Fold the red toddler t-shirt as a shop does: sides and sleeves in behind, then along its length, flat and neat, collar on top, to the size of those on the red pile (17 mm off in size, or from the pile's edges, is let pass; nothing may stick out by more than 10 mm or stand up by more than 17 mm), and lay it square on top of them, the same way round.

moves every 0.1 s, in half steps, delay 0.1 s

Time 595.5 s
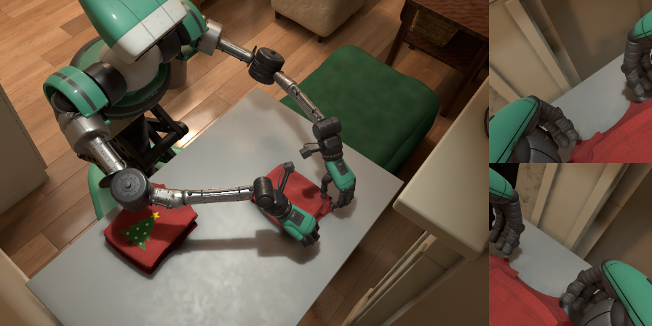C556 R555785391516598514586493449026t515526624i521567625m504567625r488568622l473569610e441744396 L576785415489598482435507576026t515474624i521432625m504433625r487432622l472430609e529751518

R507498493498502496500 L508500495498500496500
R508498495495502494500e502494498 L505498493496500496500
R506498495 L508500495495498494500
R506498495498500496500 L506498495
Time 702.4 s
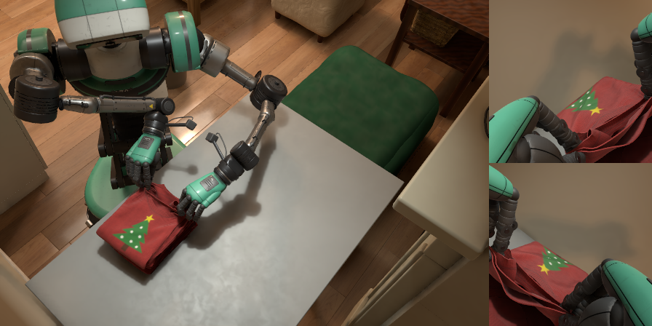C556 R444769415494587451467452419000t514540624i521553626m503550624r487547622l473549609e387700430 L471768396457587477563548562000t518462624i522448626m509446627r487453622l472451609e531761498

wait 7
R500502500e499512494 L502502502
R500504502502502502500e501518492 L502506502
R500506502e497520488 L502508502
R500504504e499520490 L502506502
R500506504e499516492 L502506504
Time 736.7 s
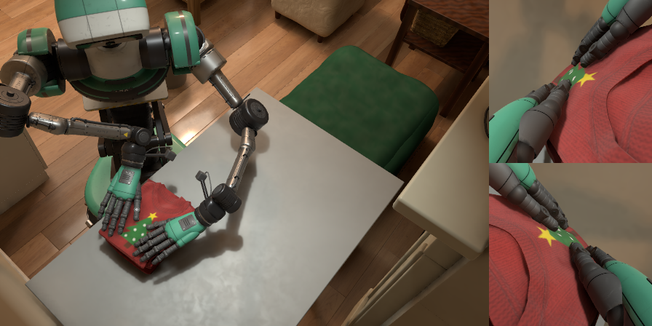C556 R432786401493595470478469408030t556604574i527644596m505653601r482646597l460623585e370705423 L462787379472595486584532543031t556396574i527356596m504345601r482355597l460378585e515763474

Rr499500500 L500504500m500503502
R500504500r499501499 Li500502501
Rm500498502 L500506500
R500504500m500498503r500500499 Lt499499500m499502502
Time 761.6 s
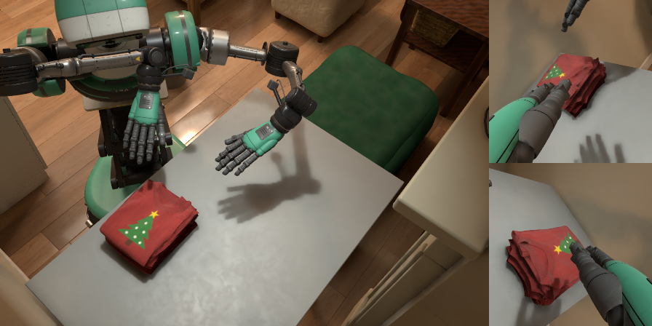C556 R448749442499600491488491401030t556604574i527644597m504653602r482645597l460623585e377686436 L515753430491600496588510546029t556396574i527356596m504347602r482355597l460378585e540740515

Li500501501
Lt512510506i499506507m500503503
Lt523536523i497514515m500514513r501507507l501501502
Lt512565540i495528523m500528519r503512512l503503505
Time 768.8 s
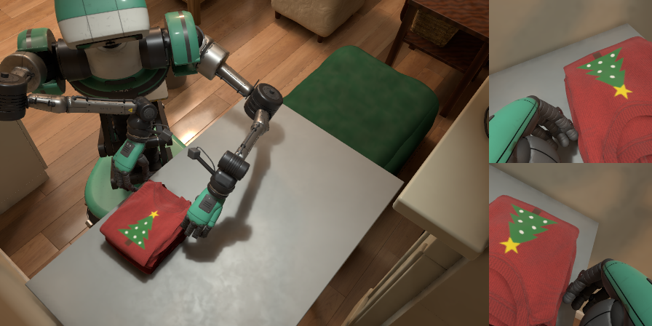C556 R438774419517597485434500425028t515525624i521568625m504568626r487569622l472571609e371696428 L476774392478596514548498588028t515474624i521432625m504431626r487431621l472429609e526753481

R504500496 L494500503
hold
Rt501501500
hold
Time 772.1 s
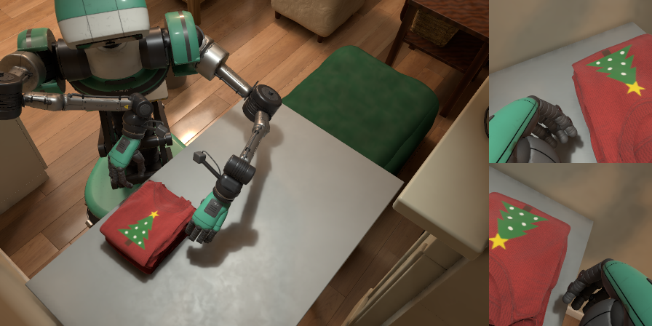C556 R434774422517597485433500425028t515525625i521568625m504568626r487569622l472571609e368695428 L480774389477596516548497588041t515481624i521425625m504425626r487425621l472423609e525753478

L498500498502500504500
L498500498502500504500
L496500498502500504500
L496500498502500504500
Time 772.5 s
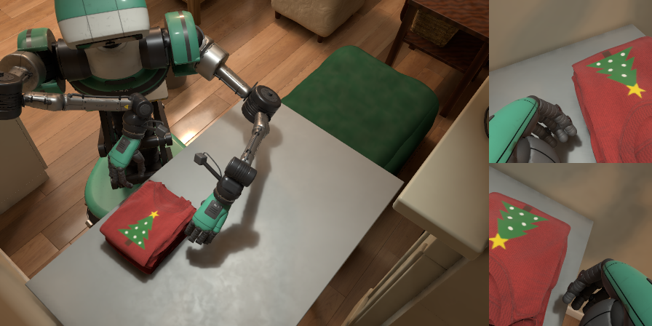C556 R434774422517597485434500425028t515525625i521568625m504568626r487569622l472571609e368695428 L480774388475595517548497588041t515481624i521425625m504425626r487425621l472422609e524753478

L496500500504502504500
L498500500504502504500
L498500500503500506500
L498500500503500506500
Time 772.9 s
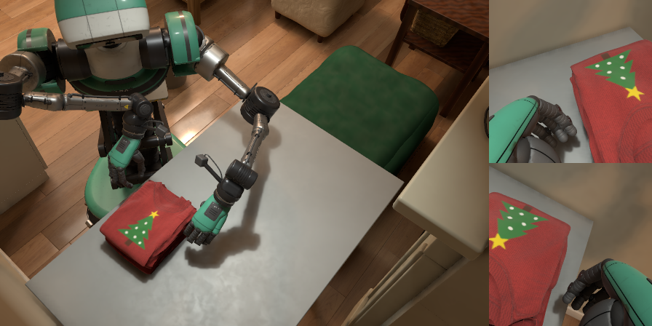C556 R434774422517597485434500425028t515525625i521568625m504568626r487569622l472571609e368695428 L479774388472594520549496587041t515481624i521425625m504425626r487425621l472422609e523753477

L496500502502500504500
L494498503502500502500
L492500505502500502500
L491500509
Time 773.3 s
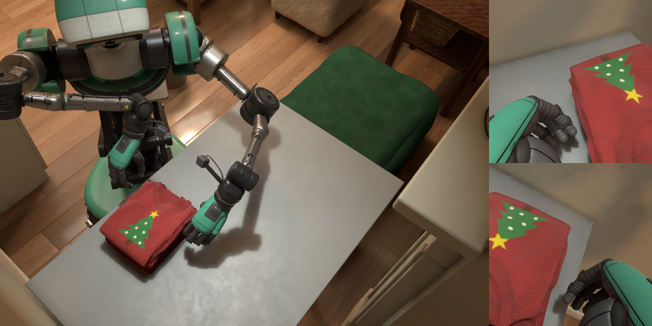C556 R434774422517597485434500425028t515525625i521568625m504568626r487569622l472571609e368695428 L478774389470593522549495587041t515481624i521425625m504425626r487425621l472422609e523753476

L489500509
L489498509
L491498509
L491500507
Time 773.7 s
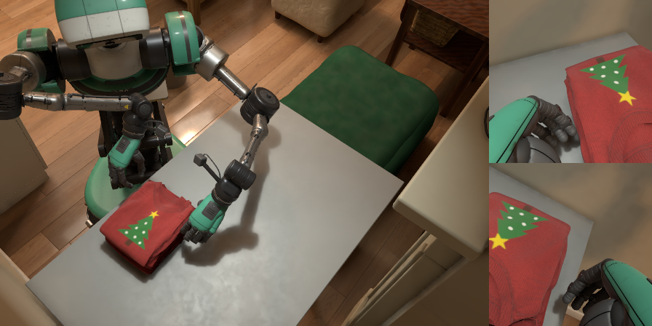C556 R434774422517597485434500425028t515525625i521568625m504568626r487569622l472571609e368695428 L476774390470593522549495587041t515481624i521425625m504425626r487425621l472422609e523754477

L493500507
L491500507
L493498507
hold
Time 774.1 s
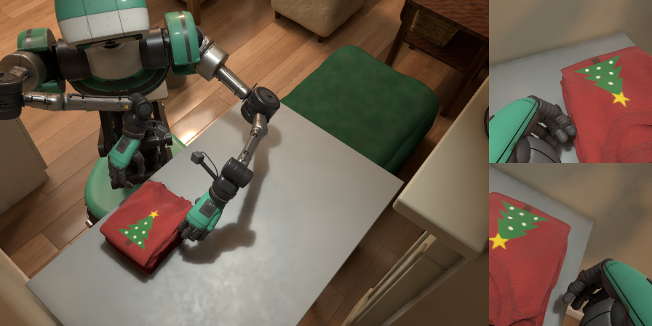C556 R434774422517597485434500425028t515525625i521568625m504568626r487569622l472571609e368695428 L474774392470593522549495587041t515481624i521425625m504425626r487425621l472422609e524754478

hold
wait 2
L500500498
L502498498
L504498496
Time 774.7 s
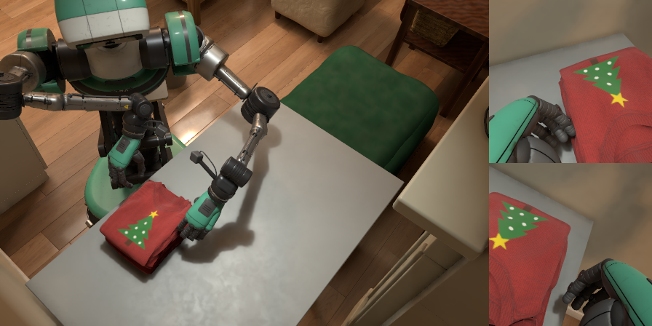C556 R434774422517597485434500425028t515525625i521568625m504568626r487569622l472571609e368695428 L474774392469593522549495587041t515481624i521425625m504425626r487425621l472422609e524754478

L506498495
L506500495
L508498495498498500500
L508498495
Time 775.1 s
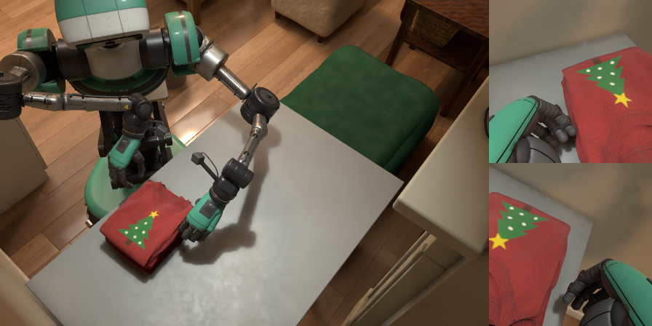C556 R434774422517597485434500425028t515525625i521568625m504568626r487569622l472571609e368695428 L475774390469593522549496587041t515481624i521425625m504425626r487425621l472422609e523754478

L508498495
L508498495
L508498495
L508498495
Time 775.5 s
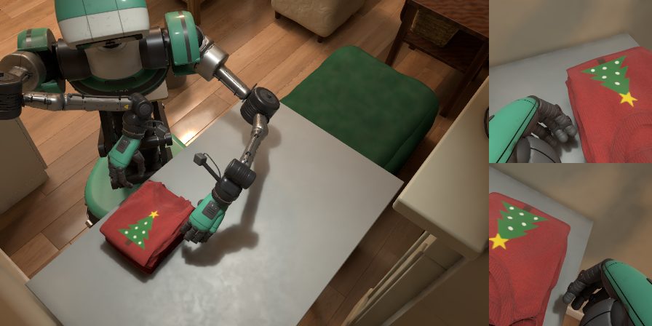C556 R434774422517597485434500425028t515525625i521568625m504568626r487569622l472571609e368695428 L477774389469593521548496587041t515481624i521425625m504425626r487425621l472422609e523754477

L508498495
L508498495
L506498495
L506498495
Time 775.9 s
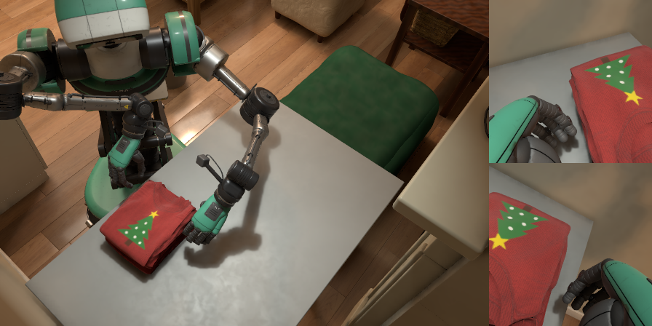C556 R434774422517597485434500425028t515525625i521568625m504568626r487569622l472571609e368695428 L478774388469593521548496587041t515481624i521425625m504425626r487425621l472422609e523754476

L504498496
L504498496
L504498498
L504498500
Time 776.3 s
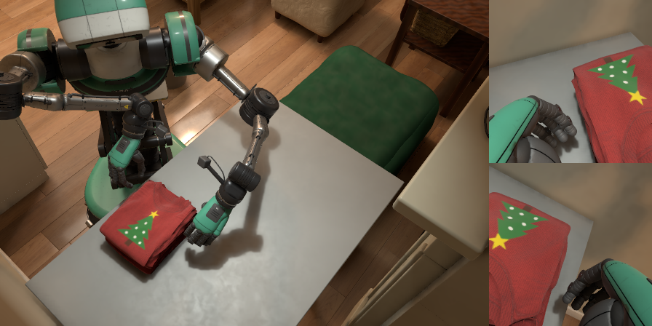C556 R434774422517597485434500425028t515525625i521568625m504568626r487569622l472571609e368695428 L479773387469593521548496587041t515481624i521425625m504425626r487425621l472422609e522753476

L502498500
hold
hold
R500488498500496500500t500497500i500503501m500503500r500503500l501503500 L498488500500504498500t500503500i500498500m500498500r500497500l500498500
R500476496502492500500t500492500i500508501m500508500r500508500l501508500 L496478502500508496500t500508500i500492500m500492500r500492500l500493500e499482490
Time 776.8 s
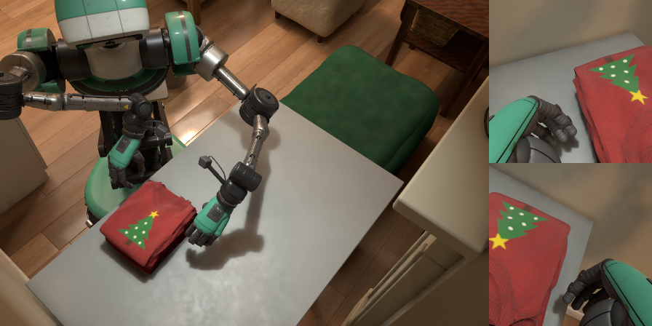C556 R434773422517597485434500425029t515525625i521569625m504569626r487570622l472571609e368695428 L479773387470593521549496587042t515482624i521424625m504424626r487424621l472422609e522753475

R500468496504490498500t500487500i500513500m500513500r500512500l500513500 L494472503500510496500l500493500
R500468496504490498500t500488500i500511500m500511500r500511500l500509500 L496472502500510496500i500495500
R502472496504488498500l500506500e477488507 L494476503500510496500
R503476494504488500500i500503500l500503500 L494478503499510494500
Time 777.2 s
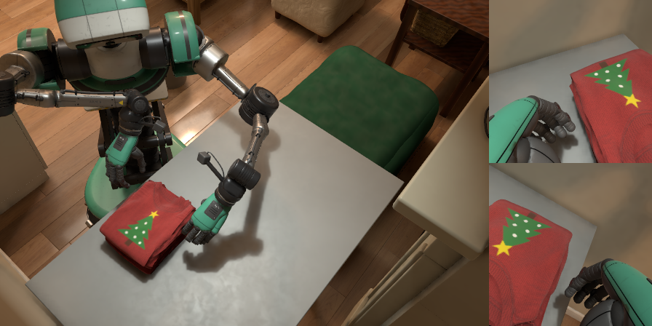C556 R434767421519598489440503420055t515512625i521582626m504582626r487582622l472584610e363693429 L479767388474594523555495583057t515489624i521417625m504417626r487417621l472415609e522749473

R504484496504486500500 L492484505499512494500
R505488493504486498500 L492486505499514494500
R505492493504486498500 L492490505500514496500
R507492493504484498500 L491492507498514496500
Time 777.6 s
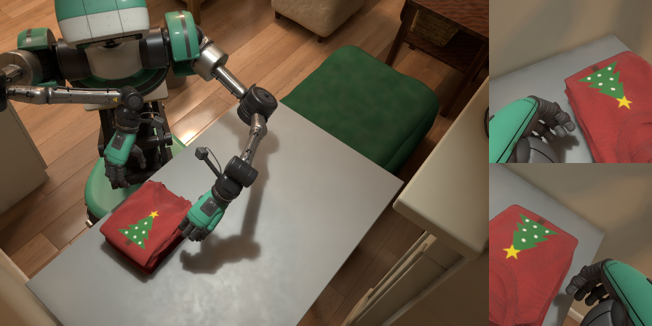C556 R435764420520598493447505415057t515510625i521583626m504583626r487583622l472586610e359693429 L478765388479595524561493579057t515489624i521417625m504417626r487417621l472415609e520747471

R509494493502484498500 L489492509497516494500
R511494491502484496500 L487492511497516494500
R511494491504482496500 L487492513499516494500
R511496491504482498500 L487494513500514496500
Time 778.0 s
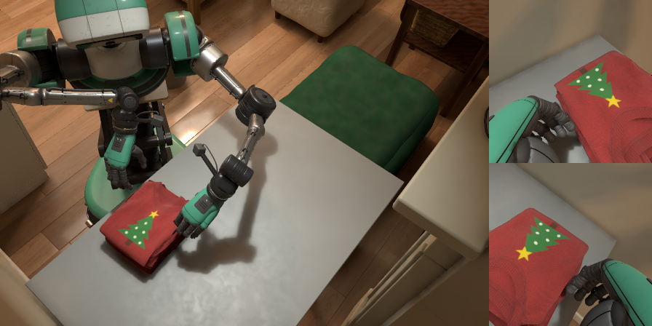C556 R437763418523597498459508409057t515510625i521583626m504583626r487583622l472586610e356694428 L475763391486596525570491571057t515489624i521417625m504417626r487417621l472415609e519746469

R511496489504484498500 L485496512500516496500
R511496489502484498500 L485496512498516496500
R511498491502484498500 L487498511497514494500
R509500491502486498500 L487498511497512494500
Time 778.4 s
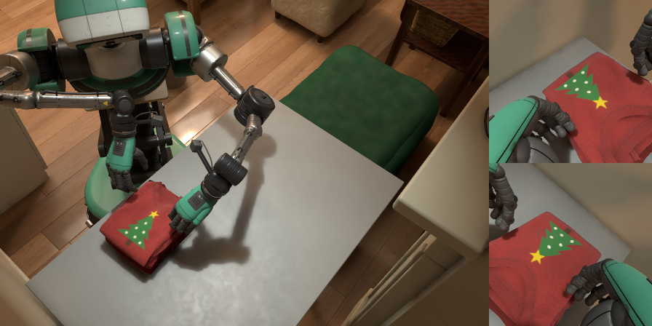C556 R440763416524597503470510405057t515510625i521583626m504583626r487583622l472586610e353696427 L473763393492596525577490563057t515489624i521417625m504417626r487417621l472415609e518746468

R509500491504488498500 L487500509500512496500
R509502491504488498500 L489504507502512496500
R509506491504488498500e492504499 L488508505502512496500
R507510489504488498500 L488510503502510496500
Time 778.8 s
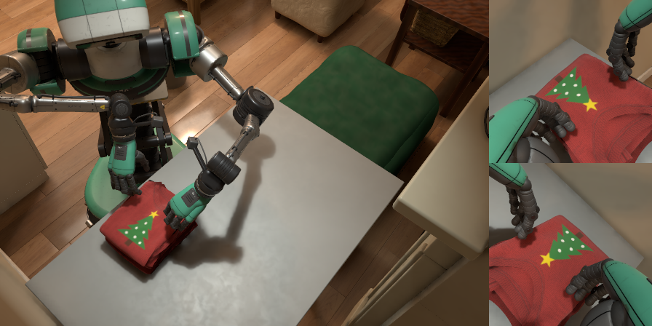C556 R442763415525597507478513403057t515510625i521583626m504583626r487583622l472586610e352697426 L471763394497597526581487557057t515489624i521417625m504417626r487417621l472415609e517746467

R505512487504488498500 L488510503502510496500
R505512489504490500500 L490510503502510496500
R503512494 L492512503
R502512500 L498512502
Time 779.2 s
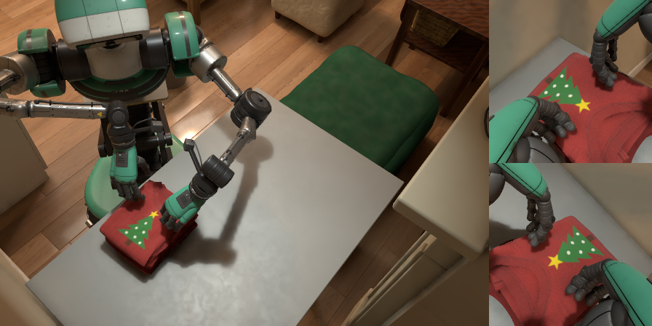C556 R443766412525596512485516402057t515510625i521583626m504583626r487583622l472586610e351700426 L469766395502596527585484551057t515489624i521417625m504417626r487417621l472415609e515746465

R500510500 L500512502
R500510500 L500512500
R500510500 L500512500
R500512502 L500512500
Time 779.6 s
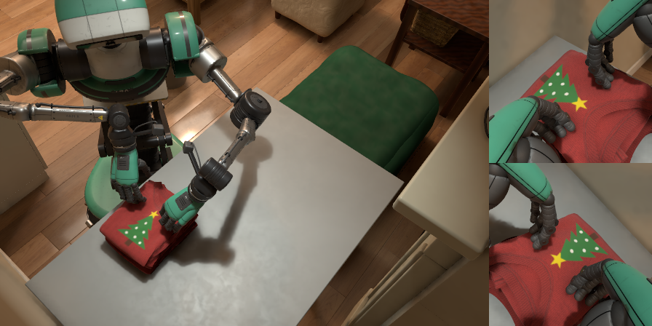C556 R443768412525596512485516402057t515510625i521583626m504583626r487583622l472586610e351701425 L469768395501596527585485551057t515489624i521417625m504417626r487417621l472415609e516747466

R498512500 L500512500
R498510500 L500510500
R500506500 L500506500
hold
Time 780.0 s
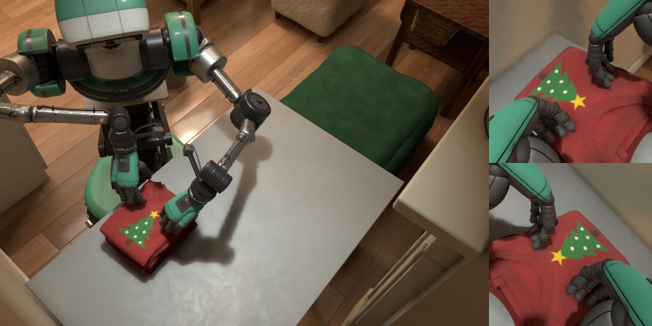C556 R443770412525596512485516402057t515510625i521583626m504582625r487583622l472586610e351701425 L469770395501596526585485551057t515489624i521417625m504417626r487417621l472415609e516748466

Rm499501500r500501500
Rm499502500 Lr501499501
Lm500500499
hold
Rr500501500 Lm499500500r500499500
hold
Rm500502500
Rr500502500
hold
Lm500501500
hold
Lr500499499
hold
Rm500502501
hold
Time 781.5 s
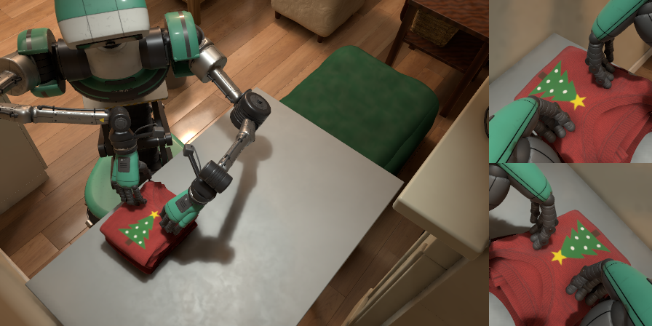C556 R443770412525596511485515402058t515510625i521583626m504583626r488584622l472586610e352701425 L469770395501596526585485551057t515489624i521417625m504417626r488416622l472415609e516748466

hold
Rr500501501 Lr500499501
Rm499502501 Lm501500501
Lr499500501
hold
Rr500500499
L500502502
R500504502502498498500 Lr500499500
R500506504 L502504504m499500499
R503504506 L504502504r501499500
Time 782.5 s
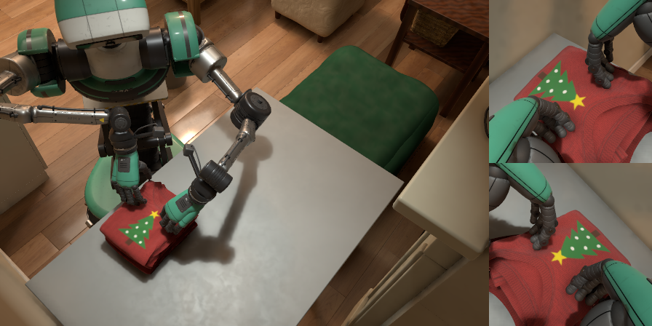C556 R443770412525596512486516402058t515510625i521583626m504583626r488584621l472586610e351701425 L469770395501596526585485551057t515489624i521417625m504417626r487416622l472415609e516749467

R503504508r500500501 L505502506
R505504508m500502500r500500501 L505502506
R505504508 L505502506
Lr500501500
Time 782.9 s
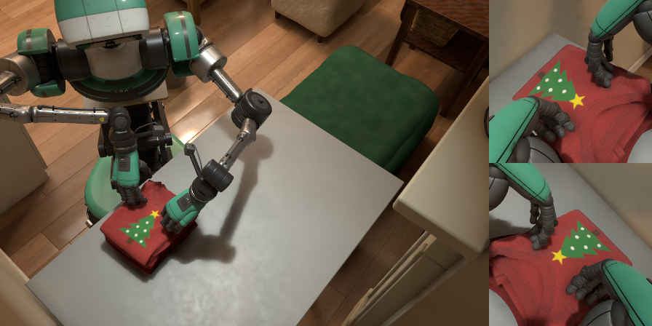C556 R443770413525596511486515402059t515510625i521583626m503585625r488585622l472586610e352701425 L470771396501596526585485551057t515489624i521417625m504416625r488415622l472415609e517749468

R505504508m501499500 L504502504
R505504508r500498500 L505502506m500501501r500501499
R507504507m501498500 L505502506
R507504507 L505502506m501501501r500501500
